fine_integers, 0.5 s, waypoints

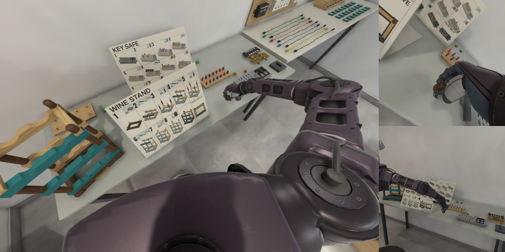R 534 -350 54, 1 0 -100, 94 35 1, 16, tips 13 25 104, 19 52 105, 5 54 105, -8 35 49, -18 34 44. Base. Camera 113 -18 642, 44 -10 -89, -23 -97 0
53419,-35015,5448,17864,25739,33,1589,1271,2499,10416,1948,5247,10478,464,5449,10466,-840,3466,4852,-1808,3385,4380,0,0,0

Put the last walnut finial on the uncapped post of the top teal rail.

50211,-28304,15028,13792,28216,-6,17,1380,4129,9849,1848,4508,10230,465,4605,10170,-844,3511,4765,-1790,3426,4336,0,-2,0
